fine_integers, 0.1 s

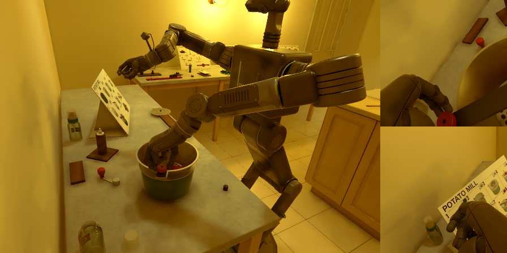R 526 -296 333, 74 20 -64, 25 -97 0, 27, tips 16 17 106, 16 76 107, 6 44 74, -10 40 66, -22 39 60. L 514 170 171, 2 1 -100, -91 41 -1, 20, tips 16 -29 124, 24 -63 125, 6 -65 125, -10 -43 56, -22 -42 51. Base. Camera 722 721 584, -43 -80 -43, -89 45 5
52636,-29630,33284,-27272,-3510,-12733,2749,1594,1747,10636,1632,7623,10738,613,4367,7411,-1003,4031,6629,-2152,3879,5978,51361,16977,17123,-16955,26201,-11,2009,1592,-2887,12382,2367,-6262,12505,628,-6531,12499,-1000,-4272,5572,-2189,-4167,5086,0,0,0

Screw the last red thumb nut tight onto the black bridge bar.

52618,-29617,33282,-27270,-3510,-12732,2760,1585,1716,10619,1684,7693,10731,614,4389,7427,-1007,4034,6626,-2125,3872,5983,51370,16976,17219,-17140,26085,-6,614,1593,-3338,12232,2318,-5963,12405,629,-6231,12399,-1011,-4295,5542,-2119,-4081,5164,3,13,0
